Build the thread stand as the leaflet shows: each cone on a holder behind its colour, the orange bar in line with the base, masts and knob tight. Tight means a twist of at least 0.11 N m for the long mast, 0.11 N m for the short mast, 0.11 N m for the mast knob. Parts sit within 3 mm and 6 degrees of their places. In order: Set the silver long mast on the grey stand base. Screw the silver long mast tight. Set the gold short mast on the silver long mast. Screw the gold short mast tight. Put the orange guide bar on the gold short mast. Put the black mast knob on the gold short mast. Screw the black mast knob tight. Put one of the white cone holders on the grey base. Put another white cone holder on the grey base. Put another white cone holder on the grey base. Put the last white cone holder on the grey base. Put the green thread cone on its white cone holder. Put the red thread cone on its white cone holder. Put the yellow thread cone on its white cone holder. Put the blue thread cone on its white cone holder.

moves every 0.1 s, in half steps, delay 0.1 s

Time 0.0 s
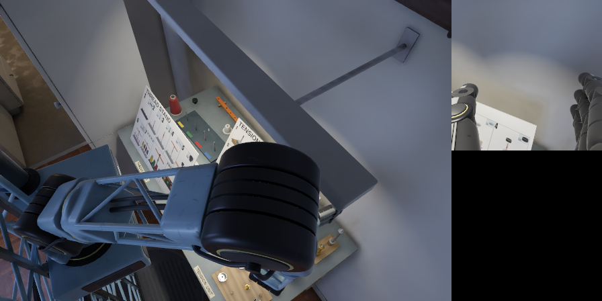C555 R557697354552506585585497448152t500408676i530590678m500590678r470590678e506578286

hold
Ri500503499r500503499
Ri500513494r500513494
Ri500520490r500520490
Ri500528483r500528483
Ri500522485r500522485
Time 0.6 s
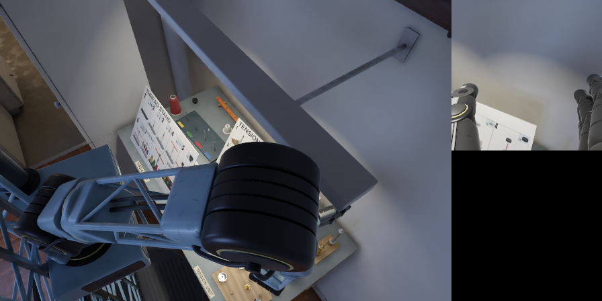C555 R557697354552506585585497448152t500408676i530605671m500590678r470605671e506578286

Ri500512491r500512491
Ri500506494r500506494
hold
Ri500503497r500503497
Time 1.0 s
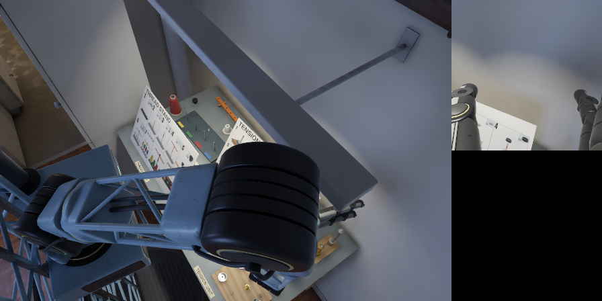C555 R557697354552506585585497448152t500407676i530621660m500590678r470621660e506578286

Ri500503497r500503497 B495500500
Ri500503497r500503497 B483500500
Ri500503497r500503497 B468500501
Ri500503497r500503497 B455500501
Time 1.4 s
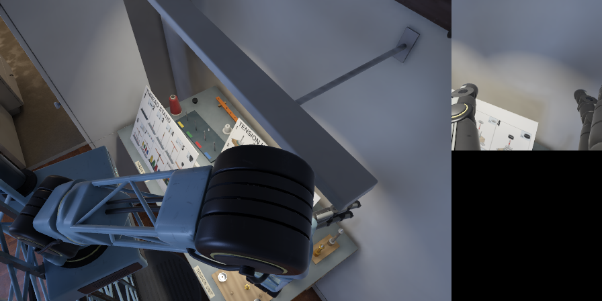C555 R551698351552507585586497448152t500407676i530619662m500590678r470619662e500578283

Ri500503497r500503497 B446500501
Ri500506495r500506495 B444500501
Ri500507494r500507494 B448500501
B457500501
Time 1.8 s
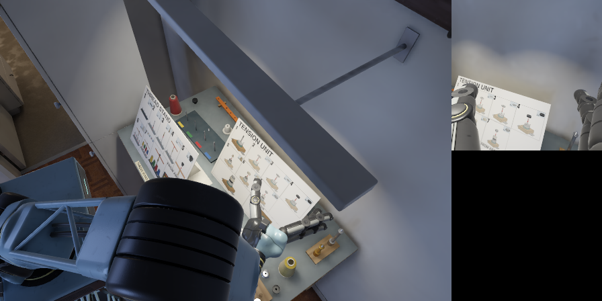C555 R533697342552506585586497448152t500407676i530620662m500590678r470620662e485578276

B470500500
B486500500
hold
hold
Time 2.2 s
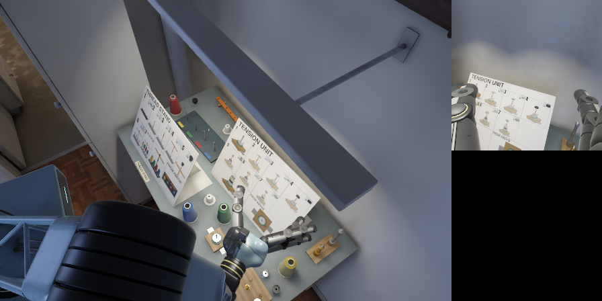C555 R524697338552506585586497448152t500407676i530625657m500590678r470625657e473578270

hold
hold
hold
hold
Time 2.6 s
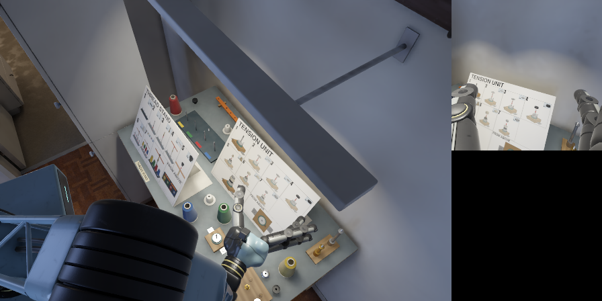C555 R524697338552506585586497448152t500407676i530625657m500590678r470625657e473578270

hold
hold
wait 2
R500498500e494500501
Re490500503
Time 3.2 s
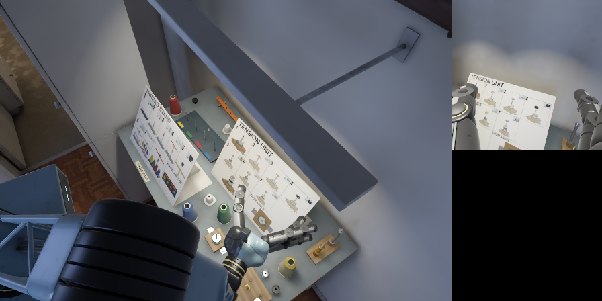C555 R524697338552506585586497448152t500407676i530625657m500590678r470625657e473578271

Re488500503
Re486500502
Re485502504
Re482502504
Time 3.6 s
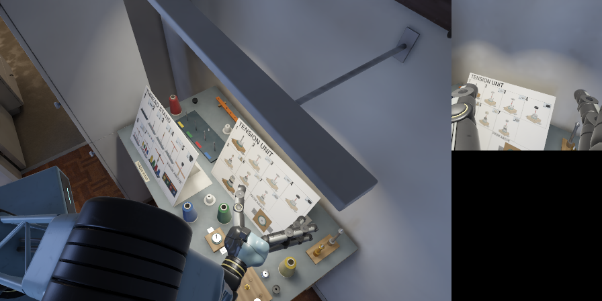C555 R524697338552507585586497448152t500407676i530625657m500590678r470625657e470579271

Re478502506
Re475504507
Re474504506
R500498500e471504506
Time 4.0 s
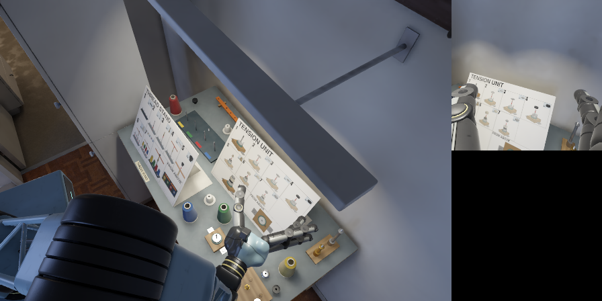C555 R524697338552507585586497448152t500407676i530625657m500590678r470625657e467579272

Re470504508
Re469506509
Re467508508
Re464510509
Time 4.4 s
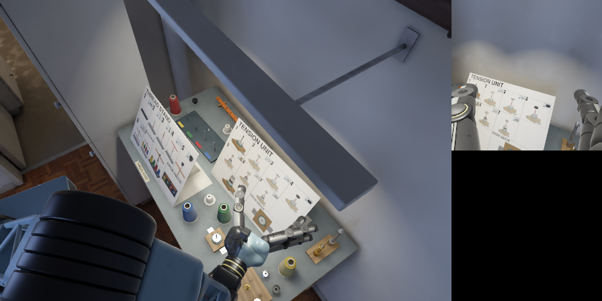C555 R524697338552507585586497448152t500407676i530625657m500590678r470625657e458581274

Re463510510
Re463510510
Re463512510
R500498500e463512510
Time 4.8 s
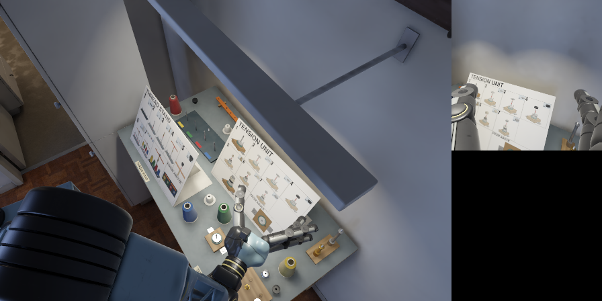C555 R524697338552507585586497449152t500407676i530625657m500590678r470625657e451583276

Re463514510
Re463514510
Re463516510
Re463518510
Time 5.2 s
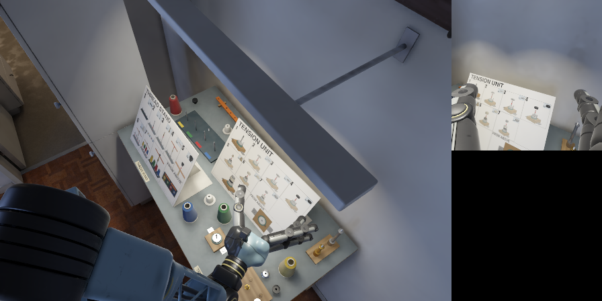C555 R524697338551507585586497449152t500407676i530625657m500590678r470625657e443586279

Re463518510
Re463518510
Re465520511
R500500500e465520511
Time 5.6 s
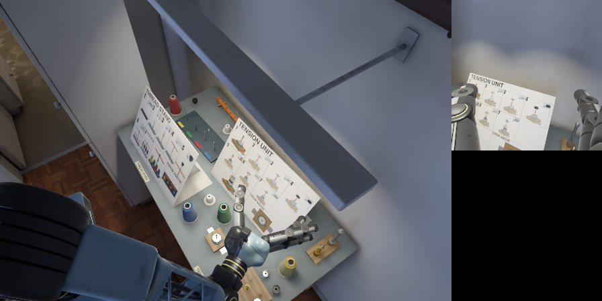C555 R524697338551507586586497449152t500407676i530625657m500590678r470625657e435590281

Re465522511
Re463522510
Re466524510
Re471520509
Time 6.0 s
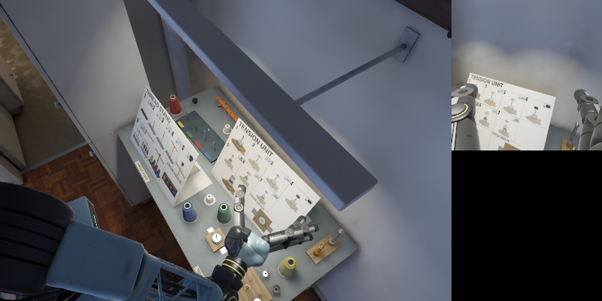C555 R524697338551507585586497449152t500407676i530625657m500590678r470625657e427594283

Re478516506
Re484514505
R500502500e488512503
R500502500e490510503
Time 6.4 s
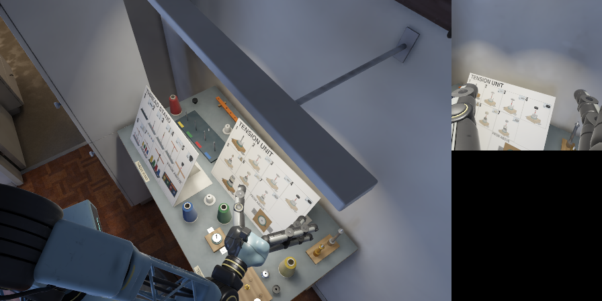C555 R524697338551507586586497449152t500407676i530625657m500590678r470625657e423597284

Re494506501
hold
hold
hold
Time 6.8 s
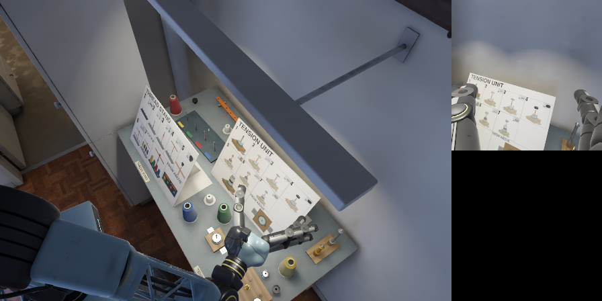C555 R524697338551507586586497449152t500407676i530625657m500590678r470625657e422598285

R523504499497502510500t500502500m500498500
R547506500491506523500t500506500m500494500
R567508499481510533500t500509500m500491500
R574506497472512539500t500510500m500490500
R571504497469516539500t500510499m500490499
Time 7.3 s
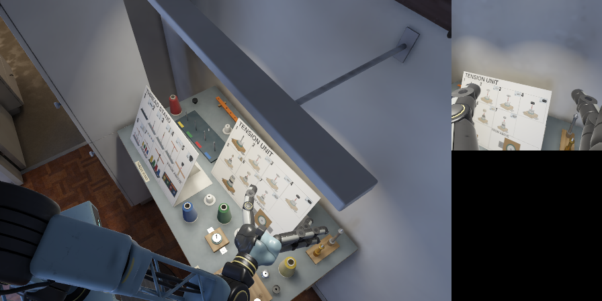C555 R534699338552523582583508445144t500415676i530625657m500582679r470625657e420597288

R562504496469518536500t500509499m500490499
R553504499473520534500t500507500m500490500
R550504499475520531500t500506500m500490500
R549508501477520528500t500506500m500489500
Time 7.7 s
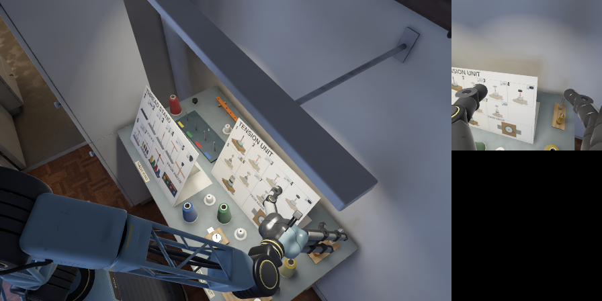C555 R547701337551552569573517433122t500425676i530625657m500570678r470625657e419596292

R549510501481522526500t500507500m500488500
R550512502484522525500t500508500m500488500
R552512503486524527500t500508500m500489500
R554518504487526528500t500509500m500489500
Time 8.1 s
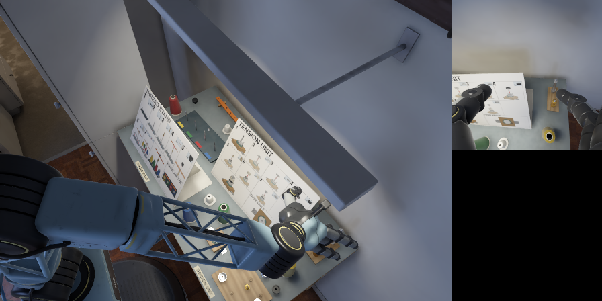C555 R556703337548568556560521423103t500431676i530625657m500557678r470625657e423597296

R558520505490528527500t500509500m500489500
R560526506490530527500t500509499m500488500
R564534507490532530500t500509500m500488500
R565540510491534533500t500509500m500488500
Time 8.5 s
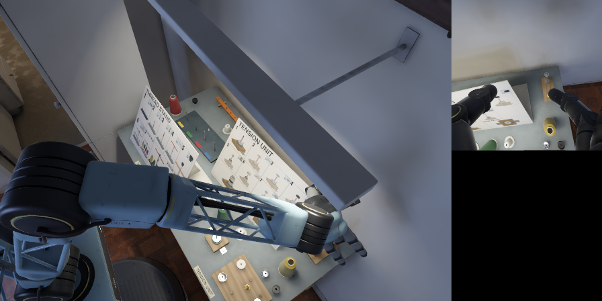C555 R568708337542581541539525411080t500441676i530625657m500544678r470625657e434603305

R562550513488534533500t500509500m500488500
R554556514484532535500t500510500m500488500e586576565
R544560515481530536500t500511500m500495500e588582546
R533564512479530536500t500512500m500496500e587584531
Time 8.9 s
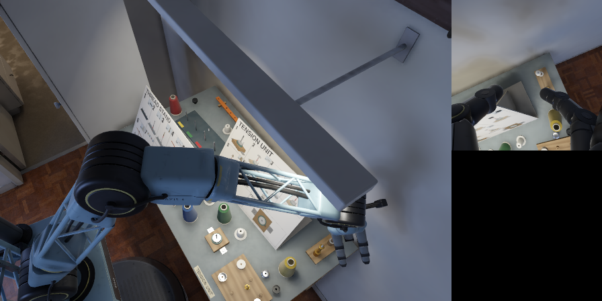C555 R581719339525594523506522403053t500452676i530625657m500528678r470625657e456620320

R525568510475528534500t500512500m500498500e584588524
R516566509476524530500t500512500e574588531
R510560507480518525500t500512500
R504538505487510515500t500504499i500499501m500492498r500499501
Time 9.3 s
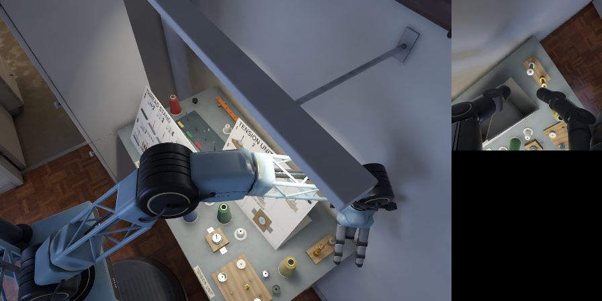C555 R586731341507600506486507401039t500463676i530625657m500526678r470625657e469634324

R500516500494504505500t500501500i500499500m500499500r500499500
Rt500502500m500501500
Rt500505499m500497499
R502502501500502500500t500501500i500503497m500502501r500503497
